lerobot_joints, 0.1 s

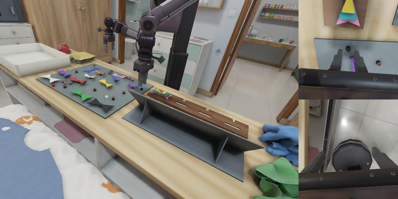R joints 5 0 -19 107 5 -112 30, 442 -110 835, 0 0 -100, -26 -96 0, 110. L joints 64 124 -105 131 -53 -11 56, 160 450 832, 0 0 -100, 58 81 0, 25. Torso joints 727. Base. Camera 184 1130 1157, -9 -84 -53, -99 3 12
{"right_j1.pos": 5.1, "right_j2.pos": 0.0, "right_j3.pos": -18.8, "right_j4.pos": 106.7, "right_j5.pos": 4.7, "right_j6.pos": -111.6, "right_j7.pos": 29.6, "right_grip.pos": 100, "left_j1.pos": 64.2, "left_j2.pos": 123.6, "left_j3.pos": -104.6, "left_j4.pos": 131.1, "left_j5.pos": -52.7, "left_j6.pos": -11.3, "left_j7.pos": 56.0, "left_grip.pos": 23, "t1.pos": 727.5, "forward.pos": 0.0, "left.pos": 0.0, "turn_left.pos": 0.0}

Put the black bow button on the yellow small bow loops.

{"right_j1.pos": 5.1, "right_j2.pos": 0.0, "right_j3.pos": -18.8, "right_j4.pos": 106.8, "right_j5.pos": 4.7, "right_j6.pos": -111.6, "right_j7.pos": 29.6, "right_grip.pos": 100, "left_j1.pos": 63.7, "left_j2.pos": 120.8, "left_j3.pos": -108.2, "left_j4.pos": 128.9, "left_j5.pos": -48.7, "left_j6.pos": -13.0, "left_j7.pos": 55.1, "left_grip.pos": 23, "t1.pos": 727.5, "forward.pos": 0.0, "left.pos": -0.3, "turn_left.pos": 0.0}
